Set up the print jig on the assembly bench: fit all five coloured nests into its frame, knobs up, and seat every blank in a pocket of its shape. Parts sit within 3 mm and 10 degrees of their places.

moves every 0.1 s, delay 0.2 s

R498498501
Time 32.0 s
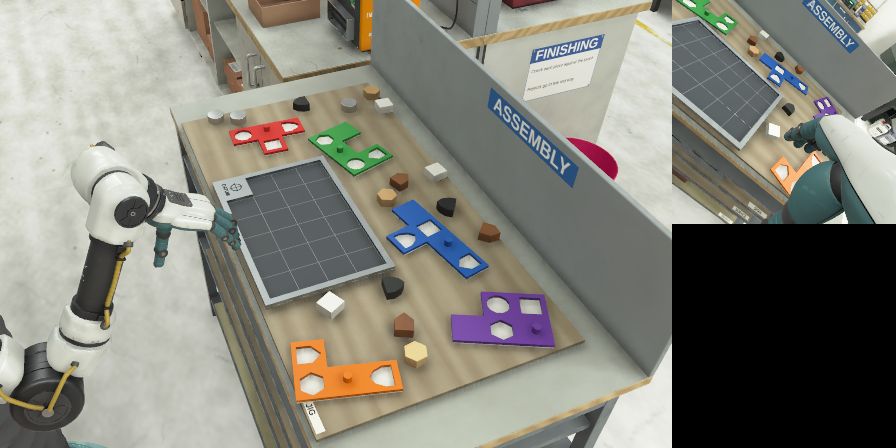C543 R445692441500600500587500550096t515488623i521606624m504606625r487607622l472604602e399704384

hold
Ri501500500r500489501l500498501
R499499500i502500500m501500500r500458494l502476507
Ri502500500m502500500r502437467l506446496
Rm502500500r503450448l507439468
Rl505462455
Rl501489465
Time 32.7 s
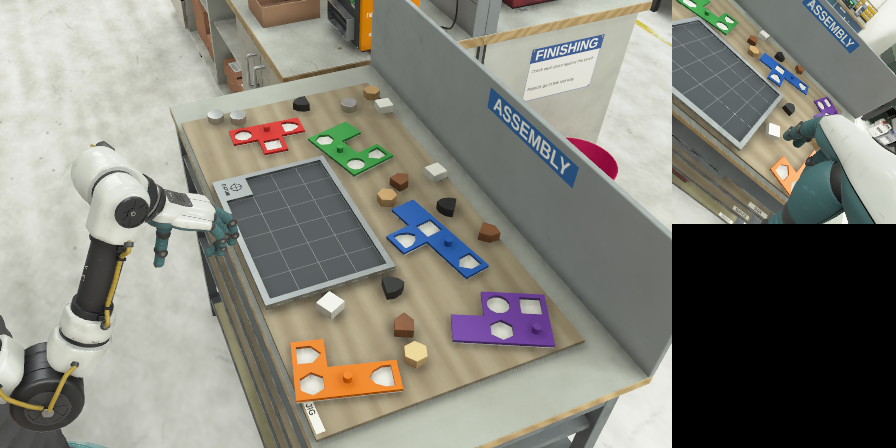C543 R445692441500600500587500550096t515488623i523605624m505606625r488550602l476562605e399704384

Rl500500486
Rr500501495l501500495
R498495501l501501497
R498489501l500501497e500491498
R498484501r500500499l500501499e500485498
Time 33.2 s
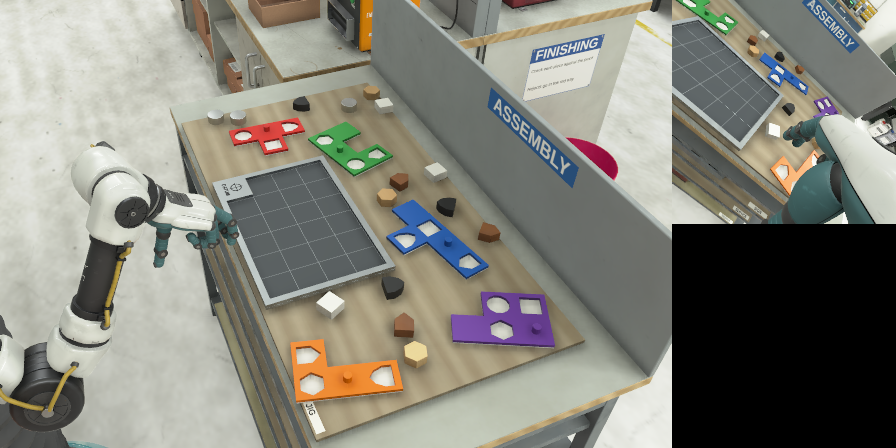C543 R445692441500600500587500550096t515488623i523606624m506606625r490540568l479538562e399704384

R499483501e499483497
R498492501e498491497
hold
hold
R499498500
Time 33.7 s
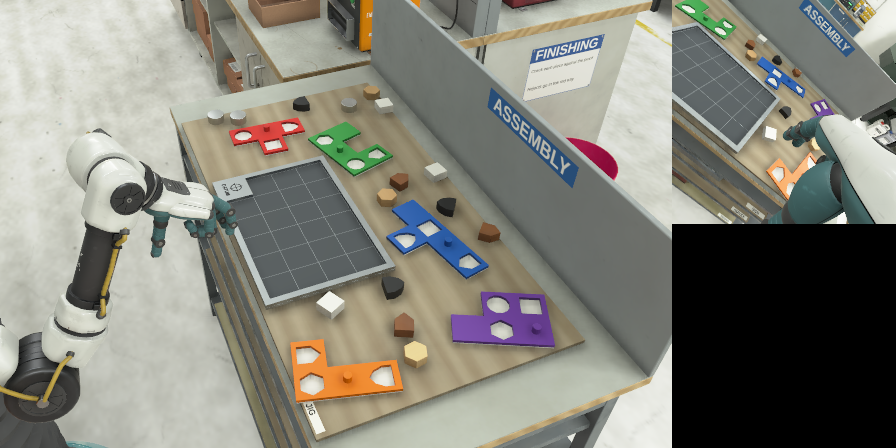C543 R444687441500600500587500550096t515488623i523606624m506606625r490540566l479539560e399699384

hold
hold
B502499501
B508494503
B516486506
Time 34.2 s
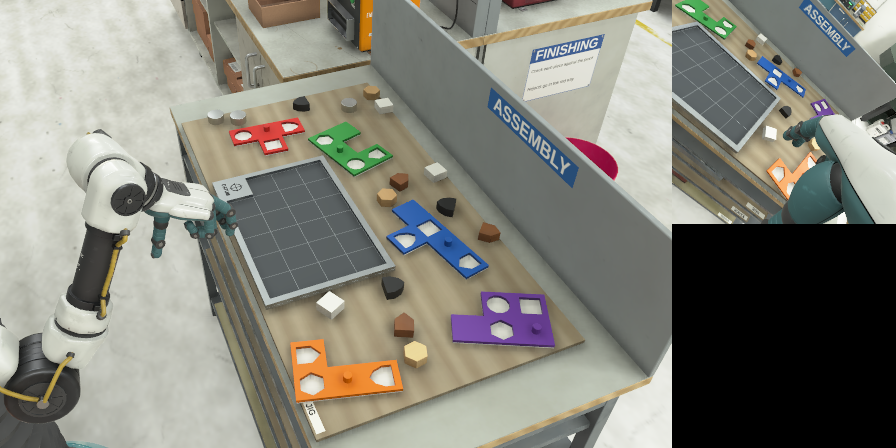C543 R445687441500600500587500550096t515488623i523606624m506606625r490540566l479539560e399699384

B526479508
B534473511
B540469513
B543465515
B545464516
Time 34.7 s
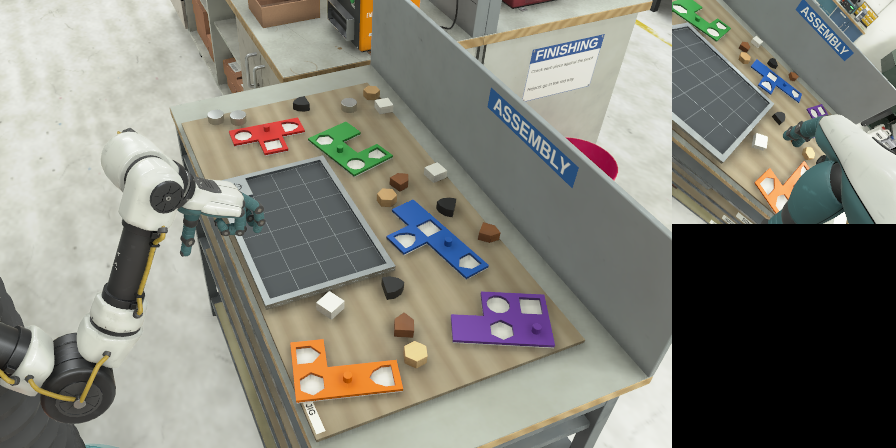C543 R459687442500600500585500552096t515488623i523606624m506606625r490540566l479539560e413699384

B543466515
B540468514
B536472512
B529478510
B520484507
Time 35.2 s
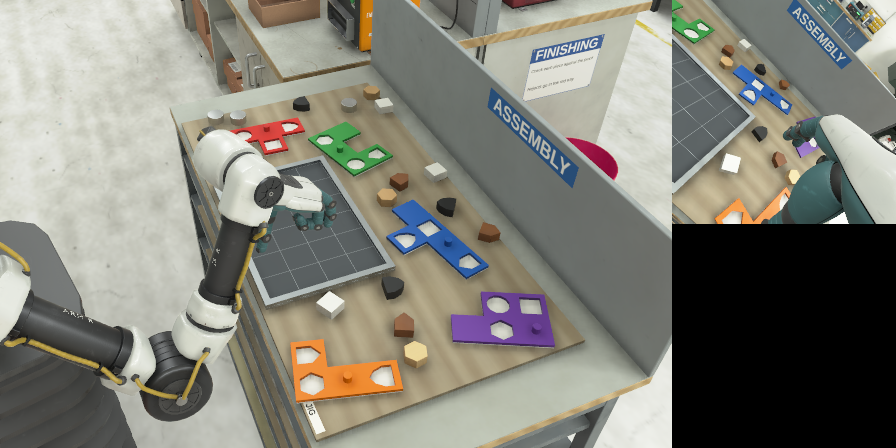C543 R487687445500600500582500557096t515488623i523606624m506606625r490540566l479539560e443699385

B511491504
hold
hold
hold
hold
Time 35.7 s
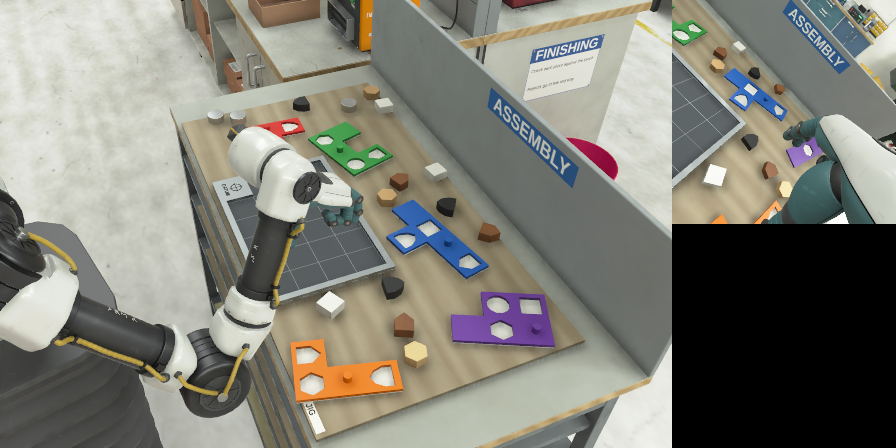C543 R495687447500600500581500558096t515488623i523606624m506606625r490540566l479539560e456699387

hold
hold
hold
hold
R497498501
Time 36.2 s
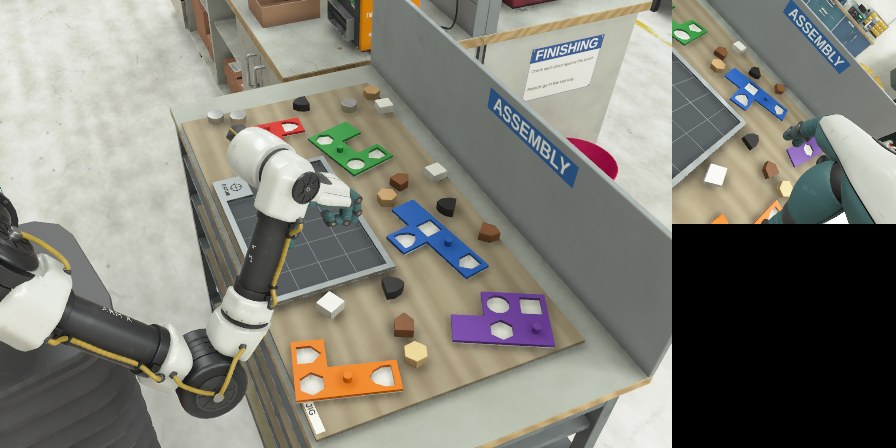C543 R495687447500600500581500558096t515488623i523606624m506606625r490540566l479539560e456699386

hold
hold
R499503504504500502500t500511501i500485501m500488500
R498508509508500505500
R495515516517502511500t500514501i501488500m500488500
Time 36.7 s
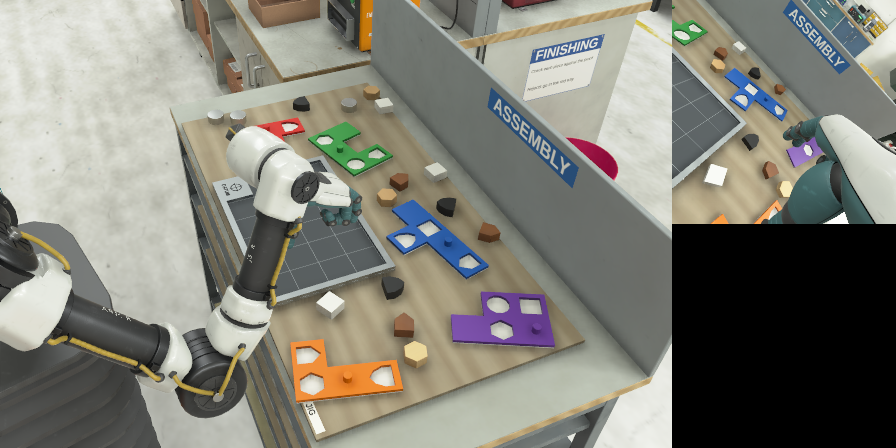C543 R495687447500600500581500558096t515488623i523605625m506606625r490540566l479539560e456699386

R491518523526504517500t500512500i501489500m500488500
R488514526534506524500t500512500i500488500m500488500
R487506526538509529500t500512500i500488500m500488500
R489493520539512533500t500511500i500488500m500488500
R493483515538513535500t500510500i500488500m500488500
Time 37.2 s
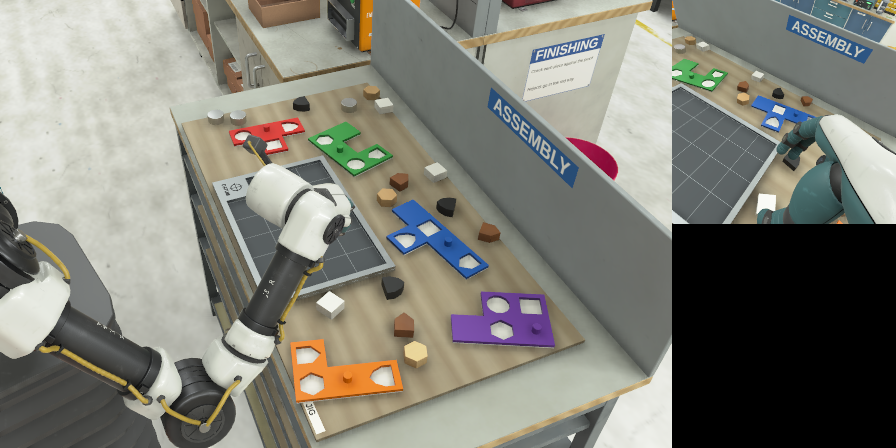C543 R491694458475589539585500553059t515509624i524581626m506584625r490540566l479539560e453703376

R500474508537514535500t500509500i500489500m500488500
R506470502536514536500t500510500i500494500m500495500
R513467495534514537500t500508500i500497500m500495500
R519465489533515538500t500504500m500496500
R526465483533515538500t500502499i500498499m500497499l500500499
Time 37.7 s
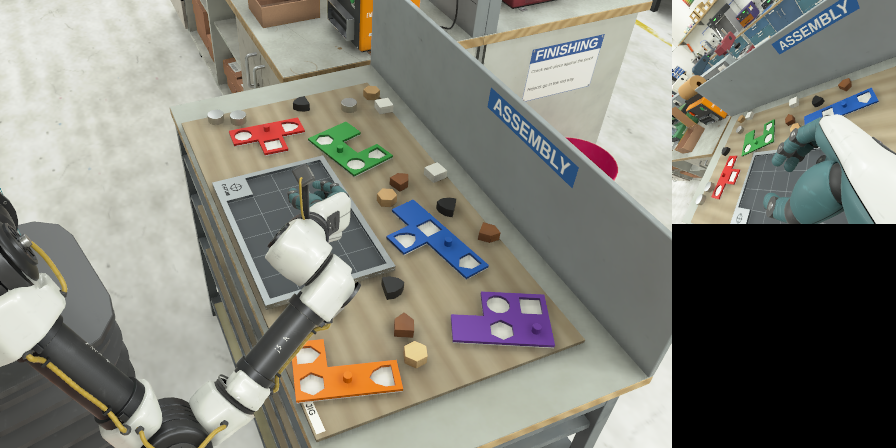C543 R490682465455524586589524540028t515524625i524566626m506569626r490540566l479539560e447706363

R531467478533515538500t501511497i499494498m500494498r500500498l500500498
R536471472533514538500t500501500i500501500m501500500r499500500l500500499
R539474467533514538500m500501501r500500501l500500501
R542480462534514538500r500500501l500500501
R542486459534514538500
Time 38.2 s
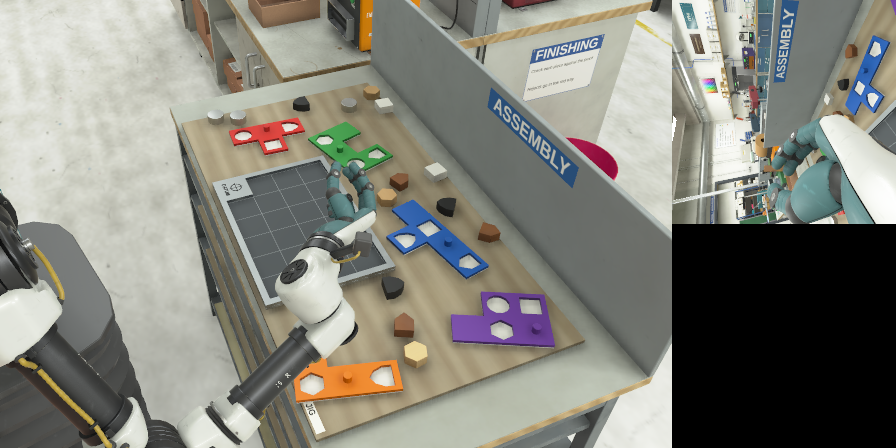C543 R507664454486452587572556542017t515532623i523563625m506564625r490540566l479539559e442706355

R542494456534514537500
R541500455534513537500
R540508454535513537500
R537515454535513537500
R533524455535513537500
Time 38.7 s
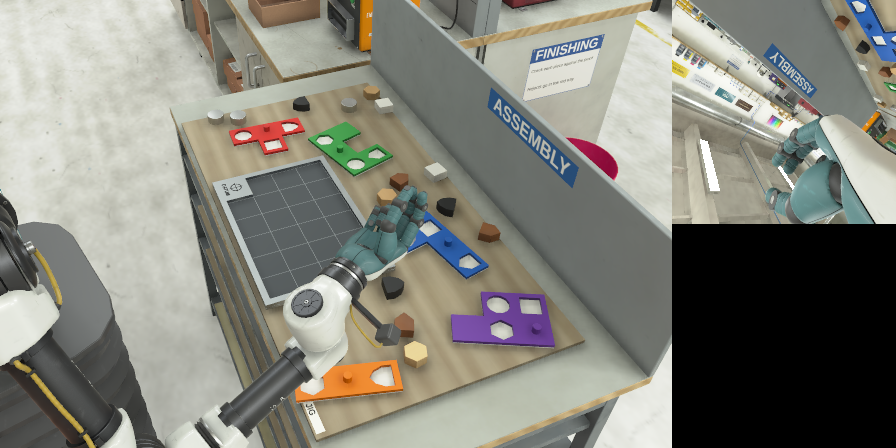C543 R531659430545423544544562565022t515528624i524565625m506565625r490540566l479539560e438707351

R528529458535513536500
R522536462535513536500
R516541467535513536500
R509546472536514536500
R503549477535514535500
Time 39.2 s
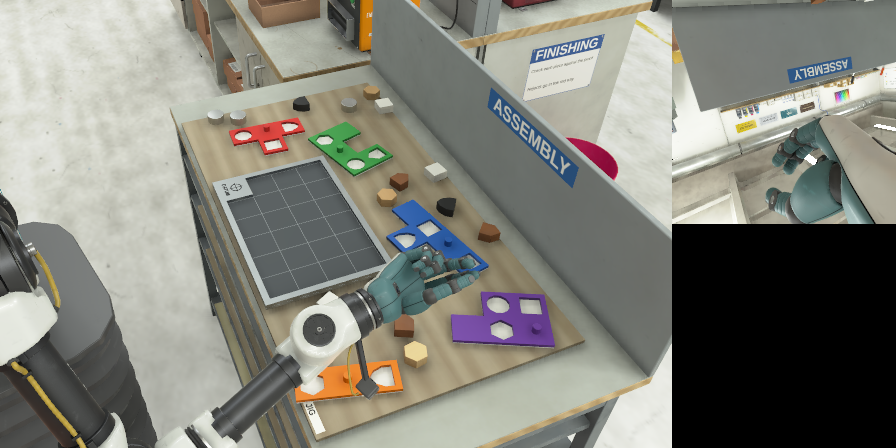C543 R548676406590457490528537589022t515528624i524565625m506565625r490540566l479539560e435708350

R495552484535514536500
R488554491534514537500
R479553501533514538500
R472552508532513538500
R464547517531513539500
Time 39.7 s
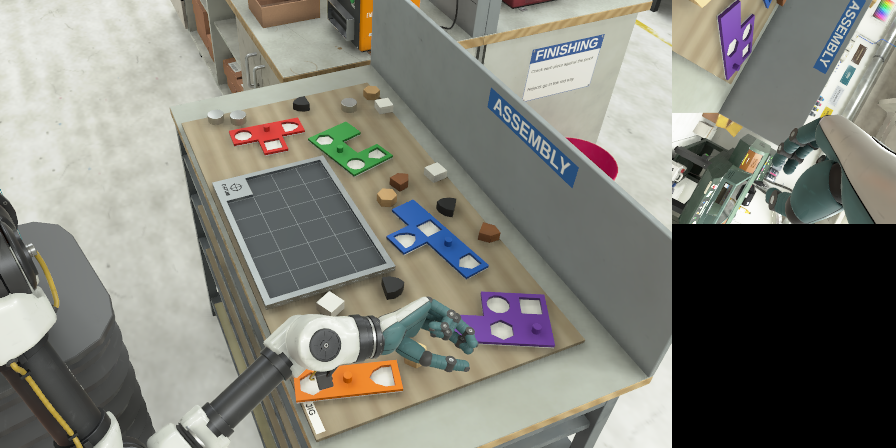C543 R547705396588531464538501592022t515528624i524565625m506565625r490540566l479539560e432710351

R458542523529512540500
R452533530526511539500
R449528533523509538500
R450522532519507534500
R456517528515505529500
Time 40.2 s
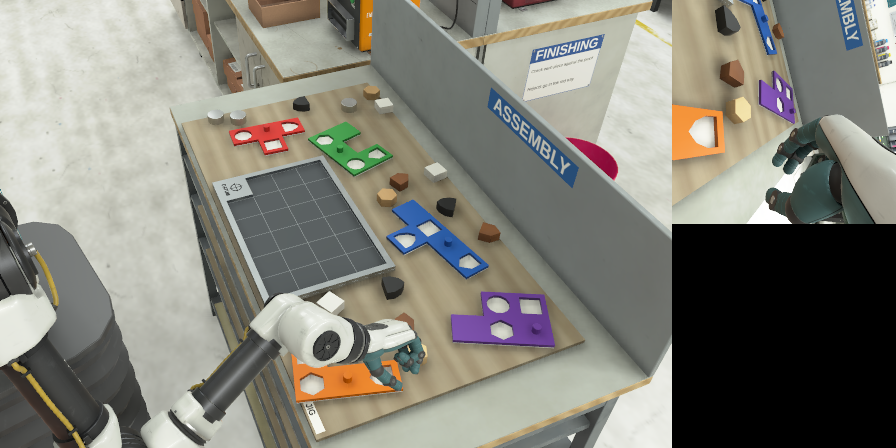C543 R525729407539590481561490579022t515528624i524565625m506565625r490540566l479539560e430712356

R467515521510503521500
R478515514506501513500
R489512507503500506500
R496508503
R500504501
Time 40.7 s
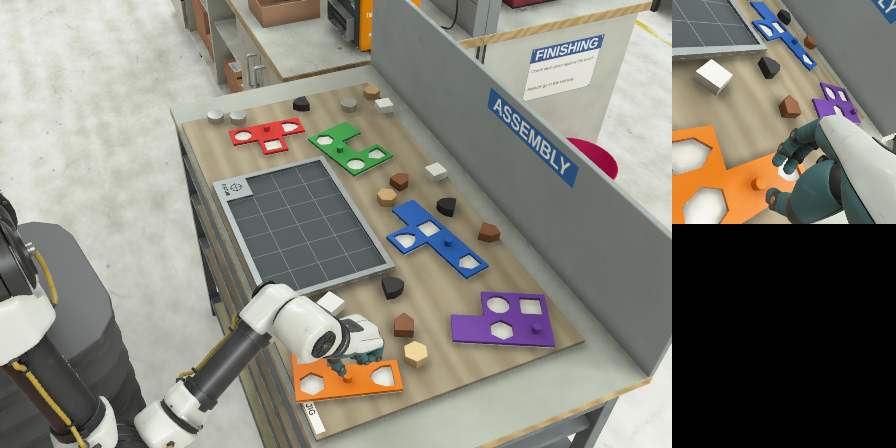C543 R507739418501600499567500574022t515528624i524565625m506565625r490540566l479539560e427714360

R500501500
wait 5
R499498501
hold
hold
R499498501
hold
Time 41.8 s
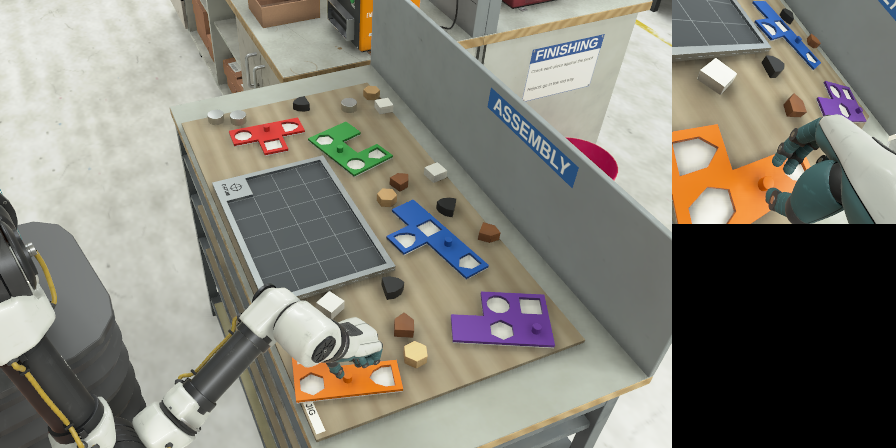C543 R507740418500600500567500574022t515528624i524565625m506565625r490540566l479539560e426714360

hold
R500502501
R500506501
R500512500
R499516500t500506500i500495500m500495500
R499514500
R499509501500500500500i500495500m500494500
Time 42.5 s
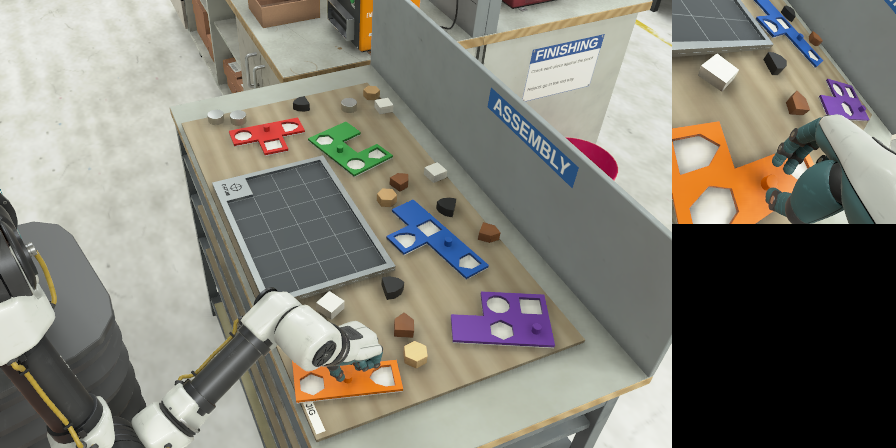C543 R507744418500600500567500574022t515529624i524565625m506565626r490540566l479539560e425715361

R500504501t500505500i500495500m500494500
Rt500499500i500495500m500494500
Rt500501500i500498500m500499500
Rt501508498i499498499m500497498r500500499l500500499
Rt501516495i499496498m500495497r500500497l501500497
Rt502519493i498493497m500492496
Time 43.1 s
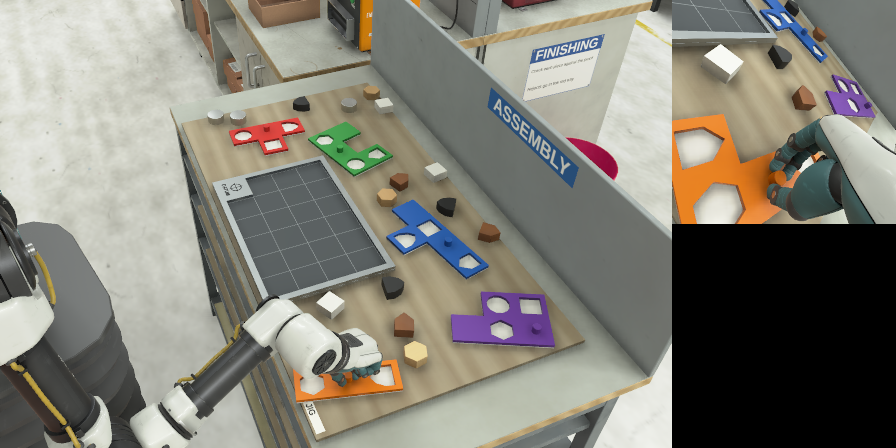C543 R507747418500600500567500574010t515533625i524558626m506558626r490540566l479539560e424715361

R499499501r500500497l501501497
Ri498491497m499491496r500500497l501500497
Rt501517494r500500497l500500498
Rr500500497l500500498
hold
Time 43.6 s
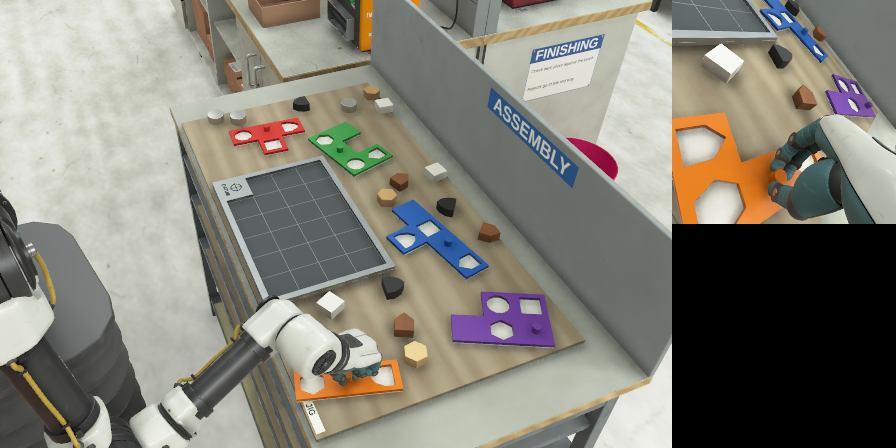C543 R507748418500600500567500574007t515536624i524558625m506557625r490540562l479539555e424715361

R499497501r500501497l500501498
R499492501
R500484501
R500475501r500501498l500501499
R500468501
R499466501
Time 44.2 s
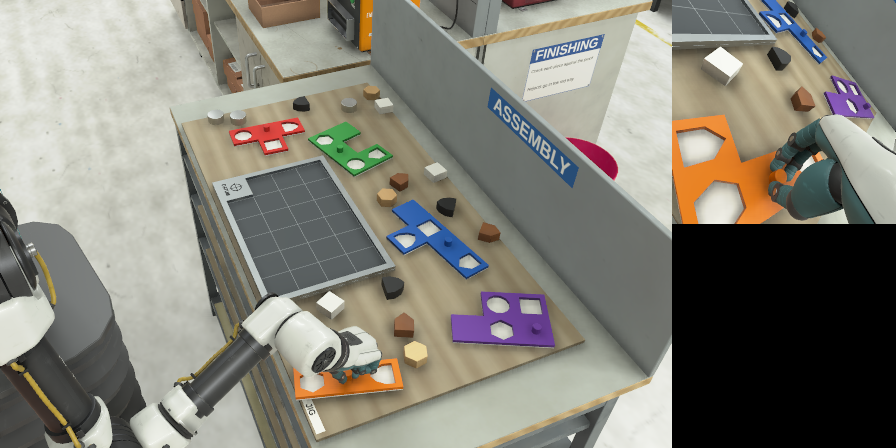C543 R507745418500600500567500574007t515536624i524558625m505557625r490541558l479540552e424715361

R499470500r499501499l500501499
R499478500
R499487501
R499494501
R499497501
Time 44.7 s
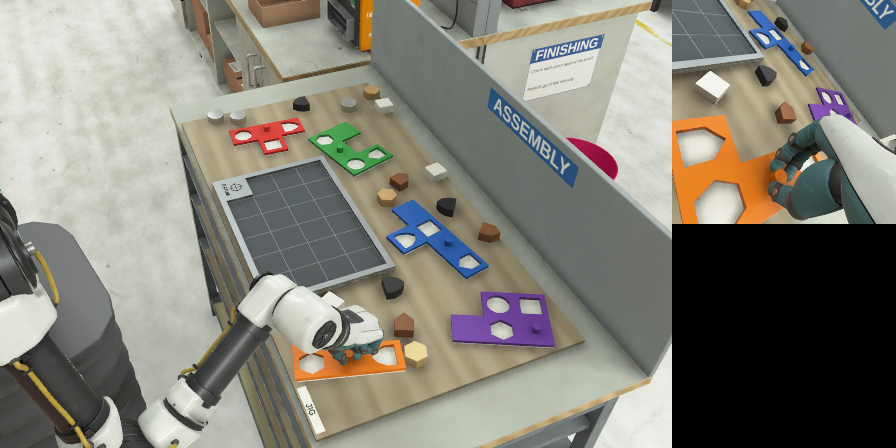C543 R507732418500600500567500574007t515536624i524558625m505557625r490542556l478542551e430713360

hold
hold
B501500503
B504499512
B507499526
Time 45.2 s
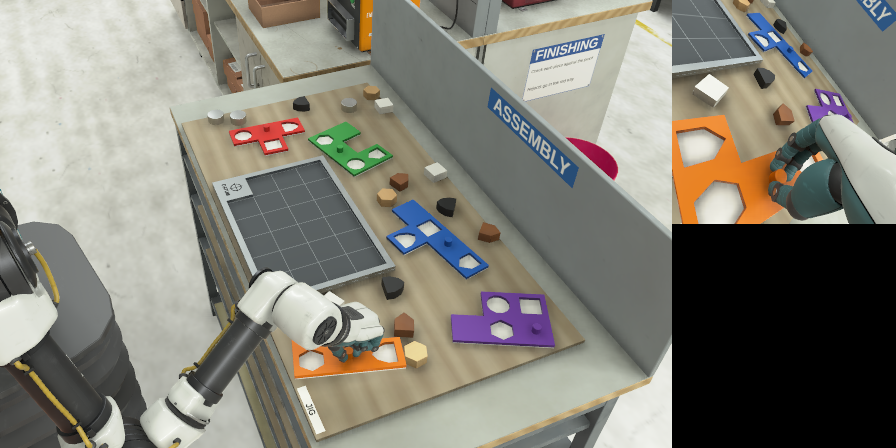C543 R507731418500600500567500574007t515536624i524558625m505557625r490542556l478542551e430713360

B511499539
B514498551
B517497561
B520498570
B521498573
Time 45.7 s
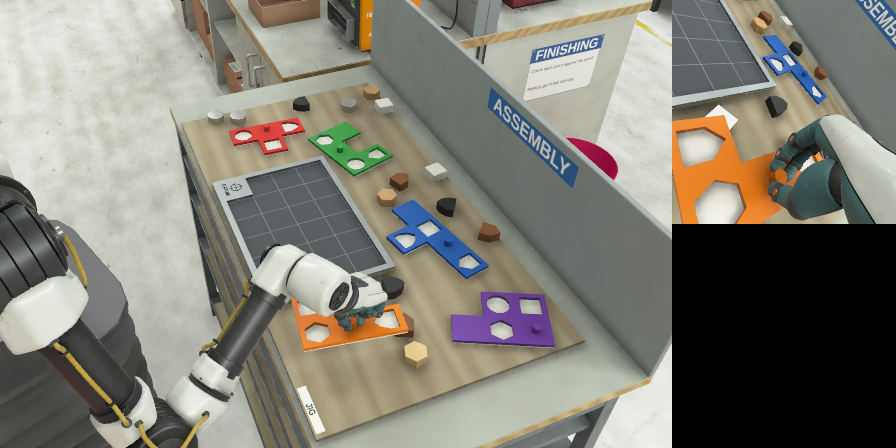C543 R509730438500600500557500582007t515536624i524558625m505557625r490542556l478542551e439713368

B522498577
B521498577
B520498573
B519498568
B517498559
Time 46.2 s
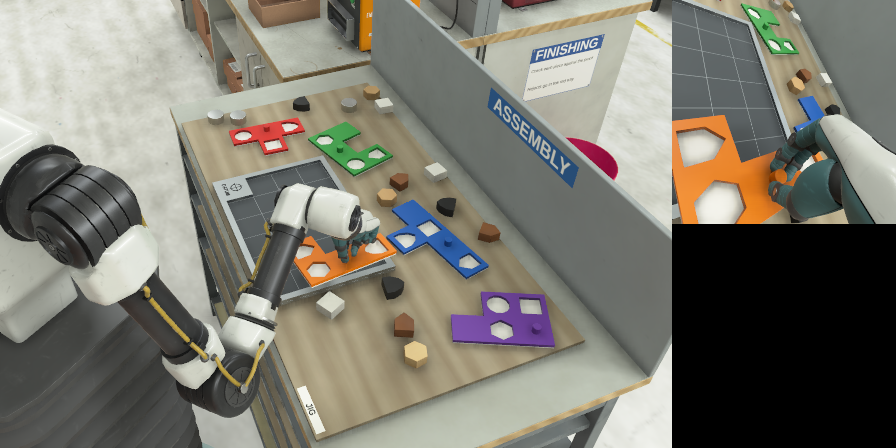C543 R506731480500600500533500595007t515536624i524558625m505557625r490542556l478542551e457713393

B514498550
B511498538
B507499525
Rt500516494r500501500 B503500511
hold
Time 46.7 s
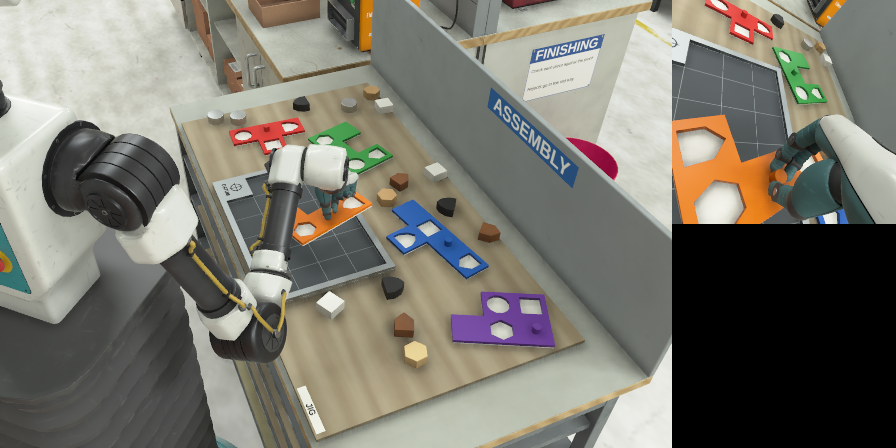C543 R497731508500600500514500599007t515536624i524558625m505557625r490542556l478542551e466713415

hold
hold
hold
hold
R497498502500503500500
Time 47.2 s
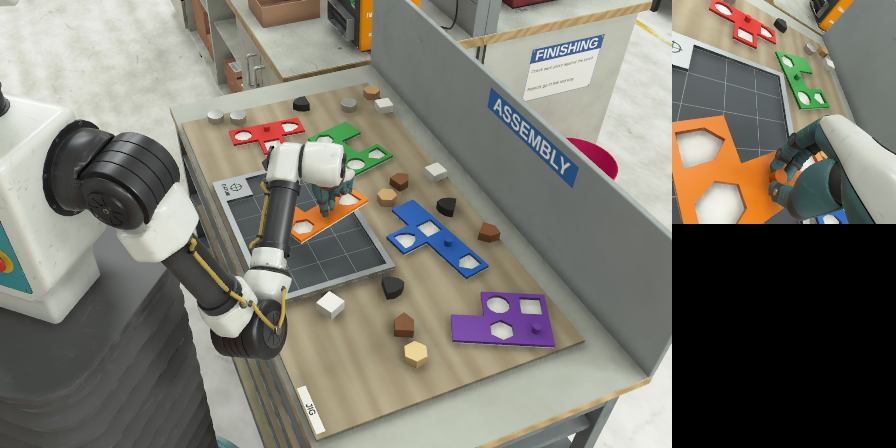C543 R496731509500600500513500599007t515536624i524558625m505557625r490543556l478542551e467713417

R494498504501507501500
R490500507502514501500
R487503509502519501500
R486508510502520502500
R488513509502517502500
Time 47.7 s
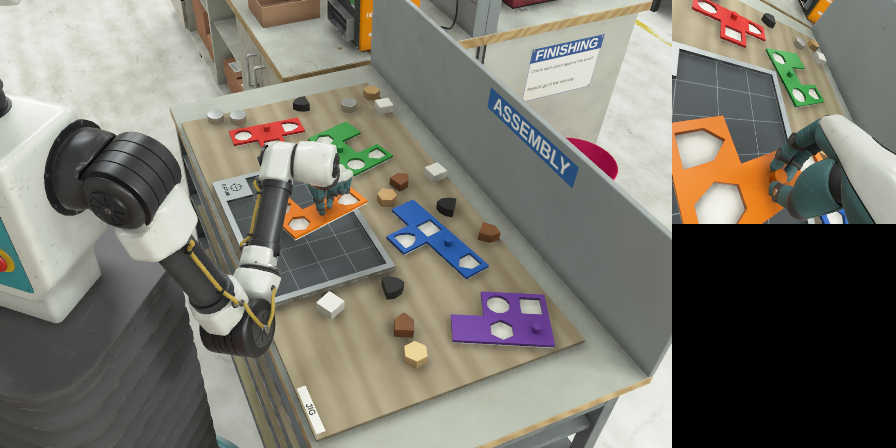C543 R494731511499600502526499597007t515536624i524558625m505557625r490543556l478542551e461715420

R493518505501511501500
R496519502501506500500
R498515500
R499509500
hold
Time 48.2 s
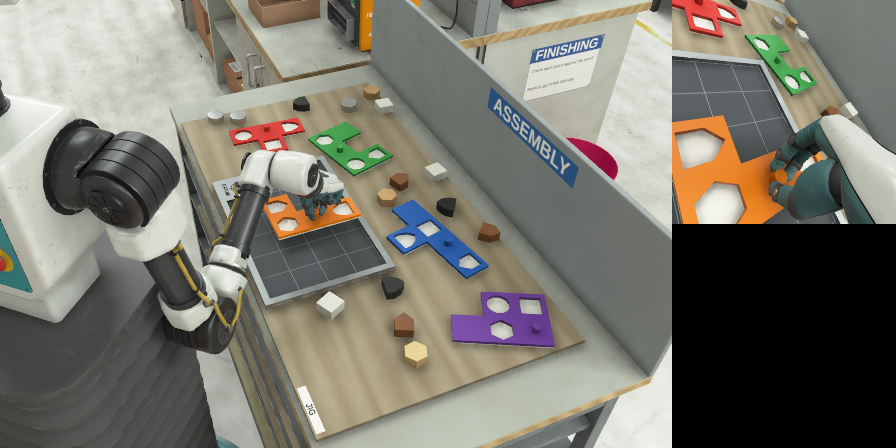C543 R490739514497600505546497589007t515536624i524558625m505557625r490543556l478542551e446718424

hold
hold
hold
R499500500
R499501500
R499503500
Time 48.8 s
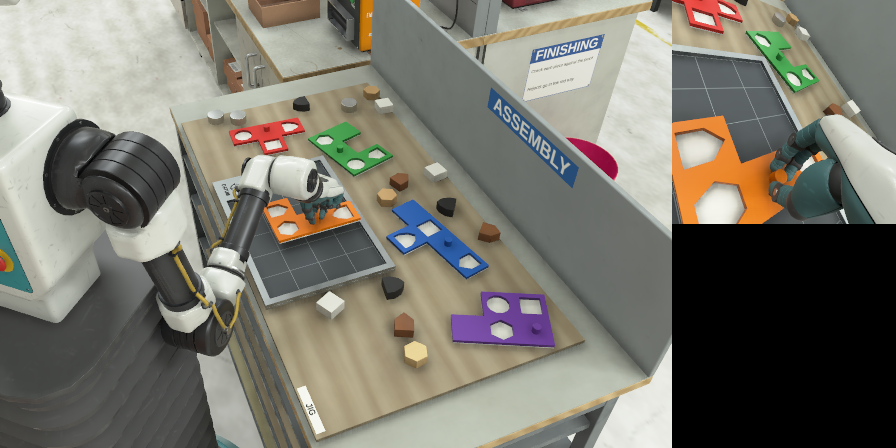C543 R490741514498600505546497589007t515536624i524558625m505557625r490543556l478542551e445718423

R499503500
R499505500500501500500
R499506500
R498506500
R498504500i498490496m500493496
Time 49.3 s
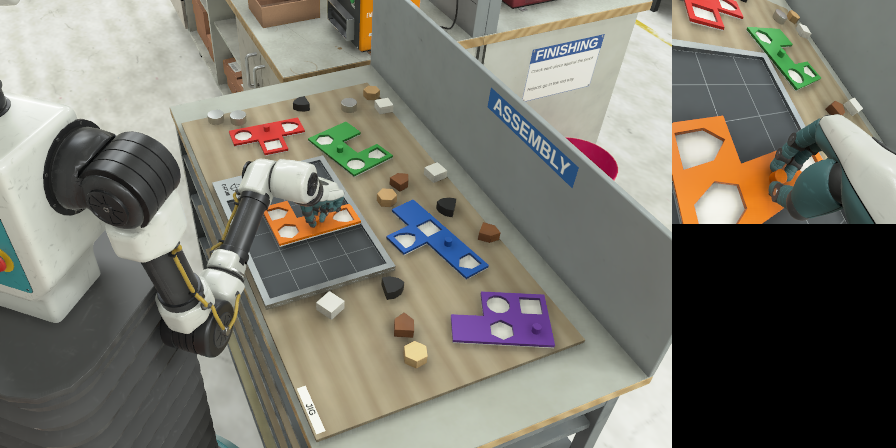C543 R490744514498600505546497589007t515536624i524558625m505557625r490543556l478542551e445718423

R499502500
hold
hold
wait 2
R500498500
hold
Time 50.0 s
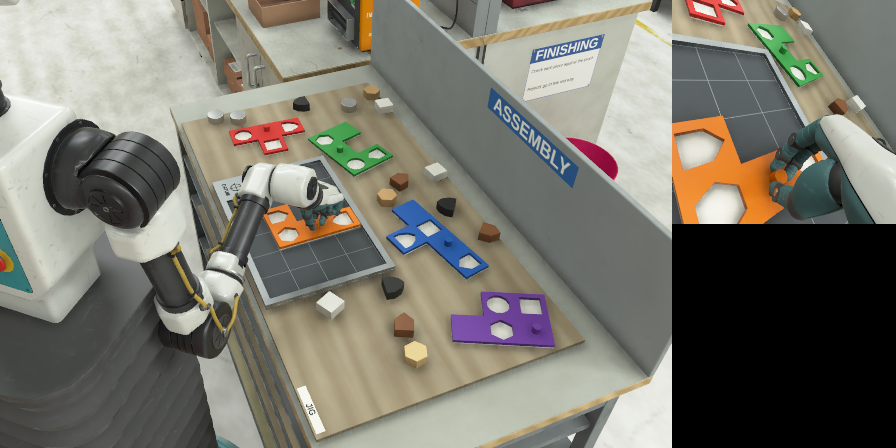C543 R490746514498600505546497588007t514536624i524558625m505557625r490543556l478542551e444718422

R501499501500501500500
hold
hold
hold
R499499500t500508498i499495499m500496499
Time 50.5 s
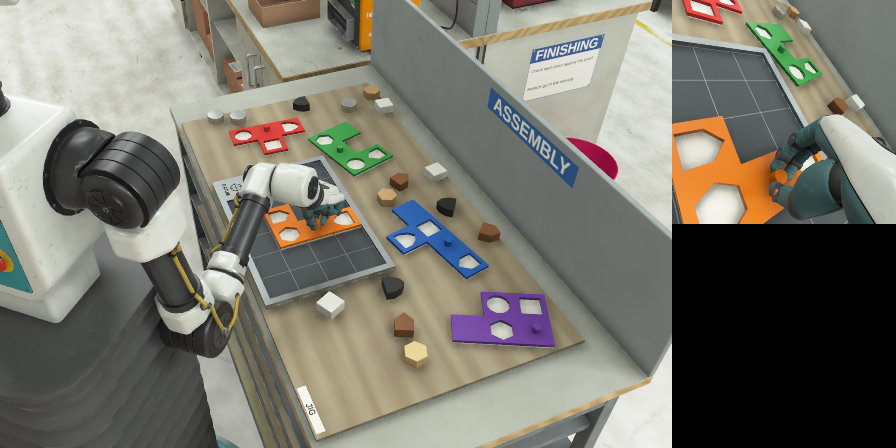C543 R491746514498600505547497588008t514535624i524559626m505558626r490543556l478542551e444718423

Rt501500500i500499500m500499500
Rt500498500i500502500m500502500
Rt500496500i500504500m500504500
Rt500496500i500505500m500505500
hold
Rt500497500i500501500
Rt500497500
R499497500
R499494500
R500487499r500499501l500499501
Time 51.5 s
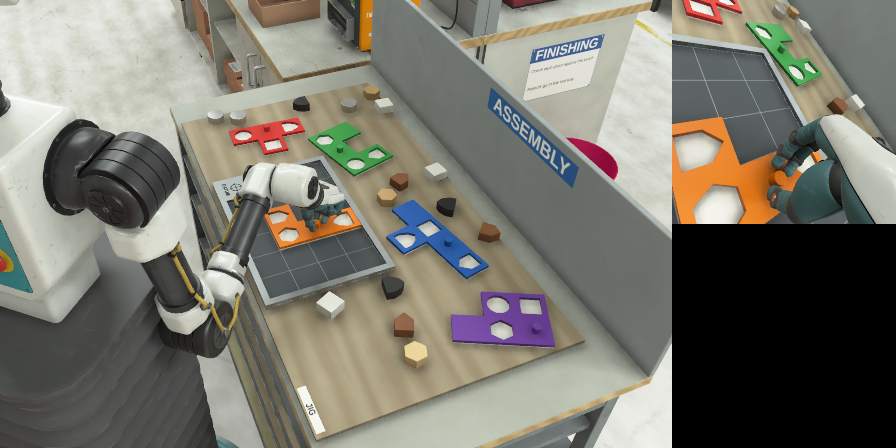C543 R491746514497600505547497588017t515531624i524563626m505563625r490543556l478542551e444718423

R502479498500501500500i500501500m500501500r500500503l500500503
R509477494500504500500i500502500m501502500r500499504l500499504
R519480488500508500500r500497504l501498506
R532488479500513500500r500498505
R544494471499518500500r500500504l501500502
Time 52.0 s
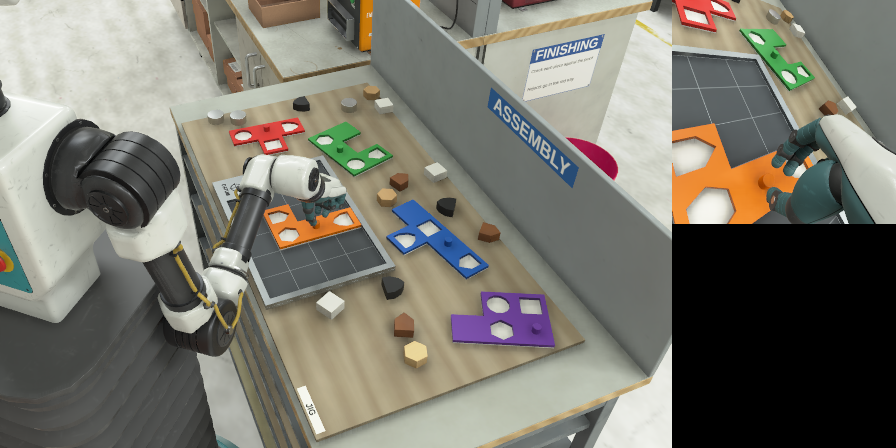C543 R492739513498600505549497587020t515529624i524564626m506564625r490542559l478542554e447718423

R551497466499522500500r500500504l500500502
R554498463499523501500r500500502
R555498463499524500500r500500502
R555498464499523500500r500500501l501499501
R555499463499524500500
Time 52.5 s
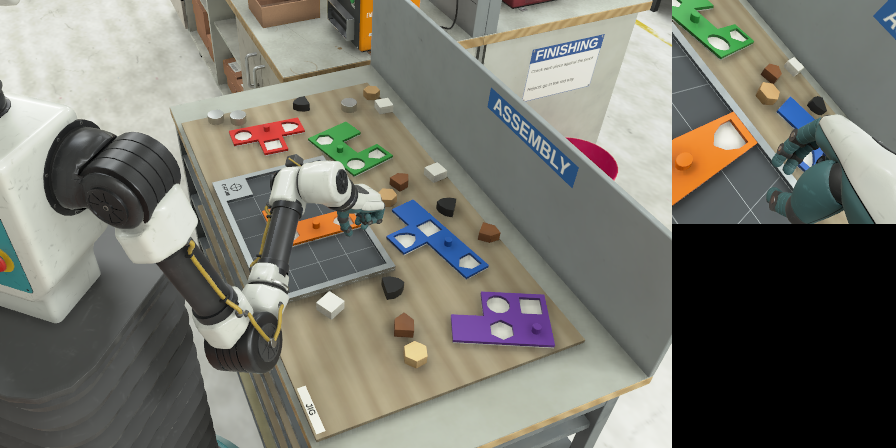C543 R514736499498600504573498568021t515529624i524565626m506565625r490540565l478540559e468712409

R555498463499523500500
R555498464499523500500
R555498464499524500500
R555499464499524500500
R555498464499523500500
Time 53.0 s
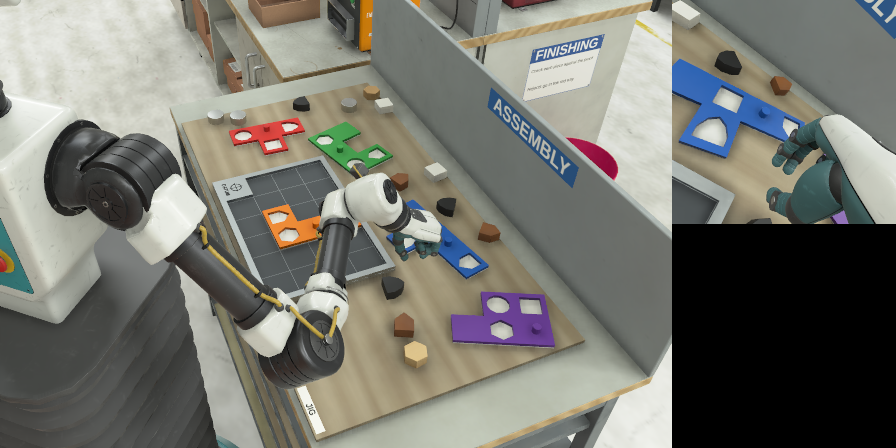C543 R542736480499600503594500534021t515529624i524565626m506565625r490540566l479539560e490695394

R556498463499523500500
R555498463499523499500
R555499463498524499500
R554501464498523500500
R548505468498521500500
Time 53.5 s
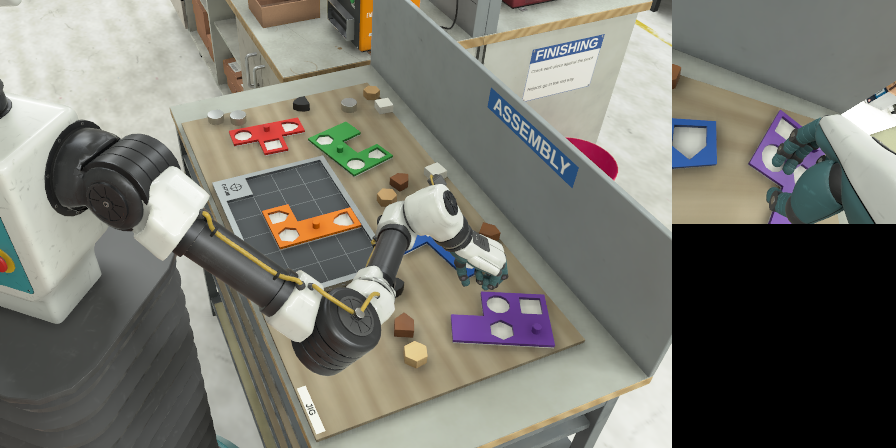C543 R570736461499600503600501495021t515529624i524565626m506565625r490540566l479539560e501683393

R540511474499517499500
R526512483499512499500
R514510490499507499500
R504505496
R500502499
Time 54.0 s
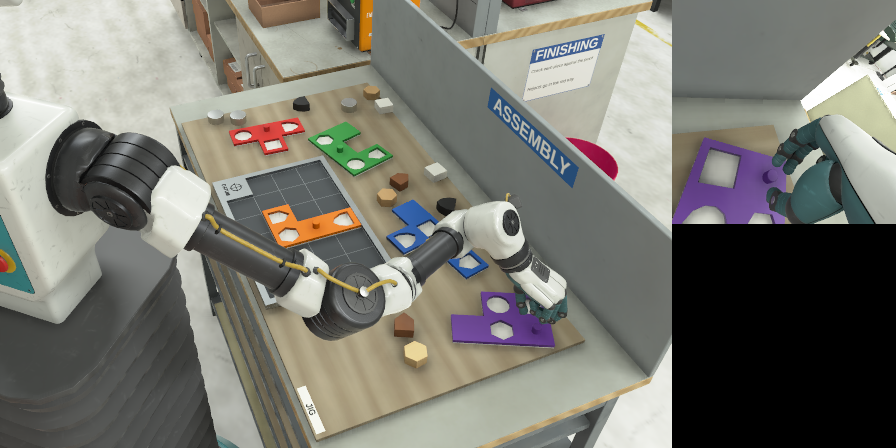C543 R593740446500600501593501462021t515529624i524565626m506565625r490540566l479539560e503685408

hold
hold
hold
hold
hold
R497497500
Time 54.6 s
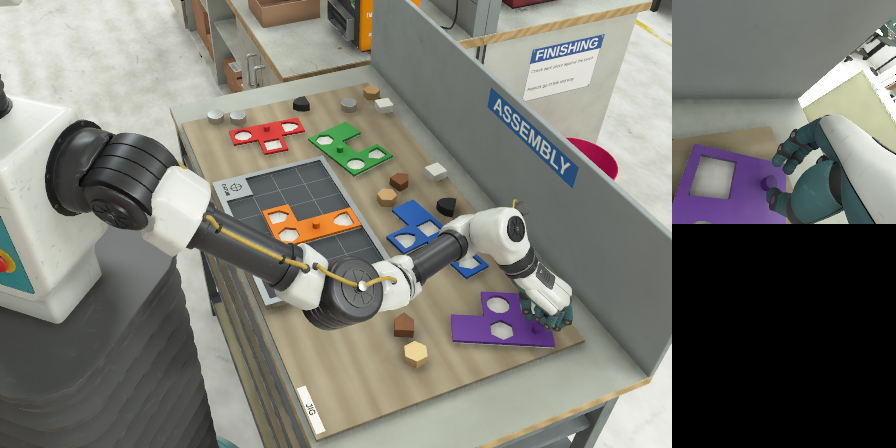C543 R595742445500600500592500460021t515529624i524565626m506565625r490540566l479539560e502686411

hold
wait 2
R498500499
R499504499
R499509499
R499511500t500504501i500494500m500495500
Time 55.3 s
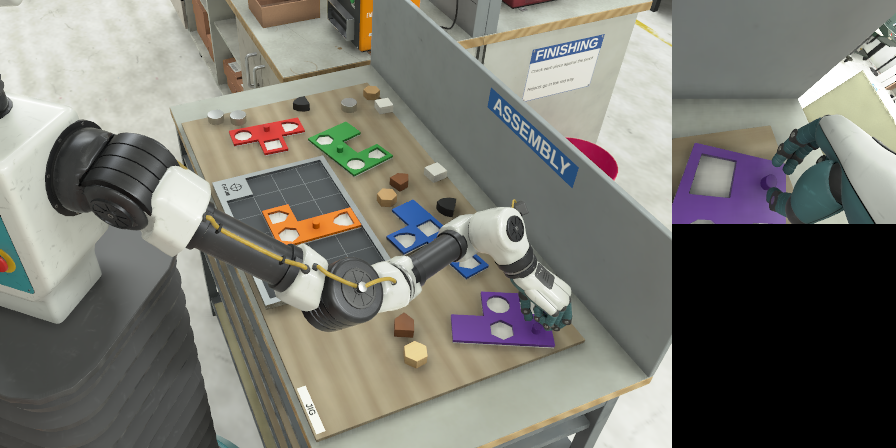C543 R595742445500600500592500460021t515529624i524565626m506565625r490540566l479539560e502686411

R498509500
R498506500t500505500i500494500m500494500
Rt500506500i500494500m500494500
Rt500506500i500494500m500494500
R498499500t501502499i500498499m500498499
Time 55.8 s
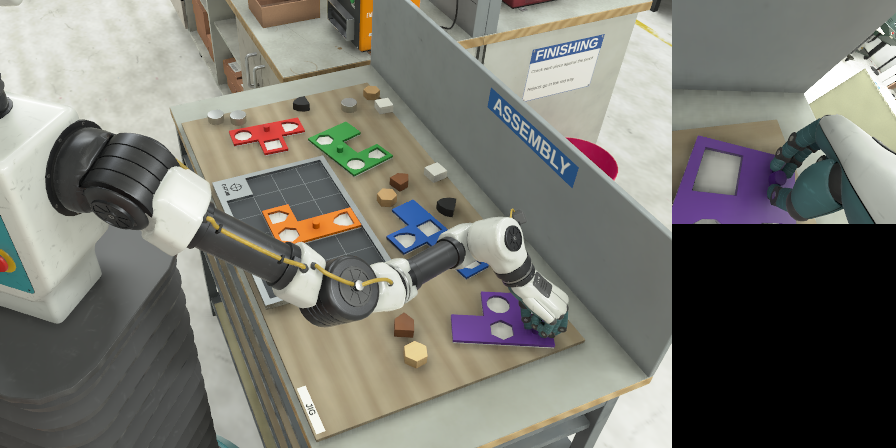C543 R595748445500600500592500460011t515533625i524559626m506559626r490540566l479539560e501688414

Rt501509497i499496498m500496498r500500499l500500499
Rt502516494i498494497m499494496r500500497l500500497
Rt502519493i498492497m499492496l501500497
Rr500500497
Rt502518494i498490497m500491496r500500497l501501497
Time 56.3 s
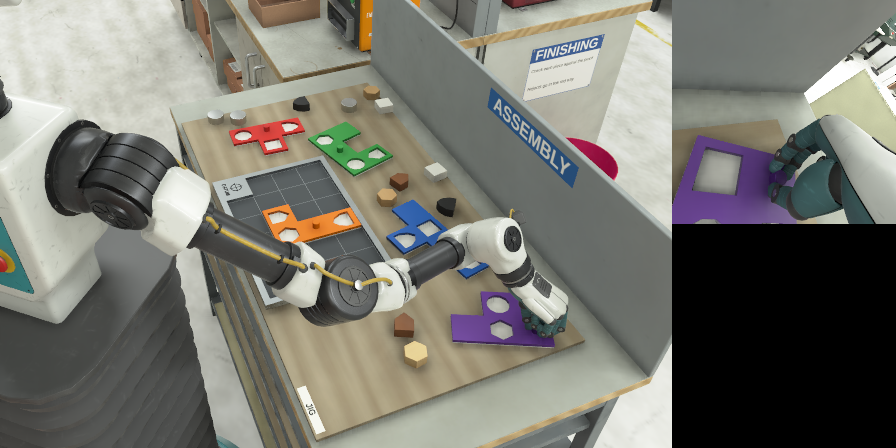C543 R595748445500600500592500460008t515535624i524557626m506558625r490540564l479539558e501688414

Rt501512496i499493498m500493497
Rr500500497l500500498
Rt501514495i498493497r500501497l500500498
R499496499t501513496m500494497l500500498
R498492499i498494498r500501498l500501498
R499483500r500501498
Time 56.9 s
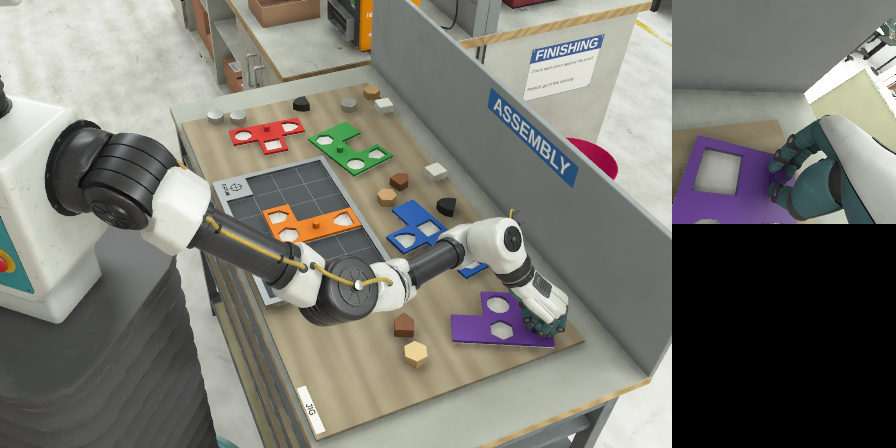C543 R595748445500600500592500460007t515535624i524556626m506557625r490540559l479540554e501688414

R499473500
R498467500t501515495r499501499l500501499
R498464499t502517494i499493497m499493497r499501499
R498469500500500501500t502519494i498492497m499492497l500501499
R499477500t502520493m499492496r500501499
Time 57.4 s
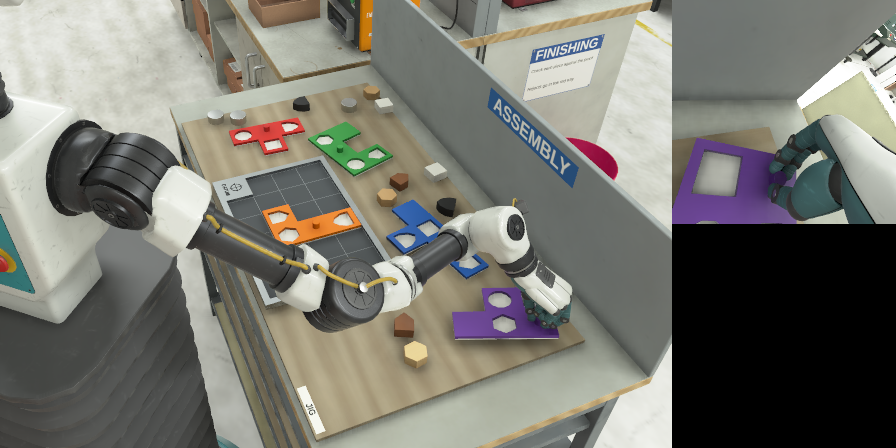C543 R595740445501600500592499460008t515534625i524556626m507557625r490542557l478541552e503685409

R498487500
R499492500t502519493
R498496500
hold
hold
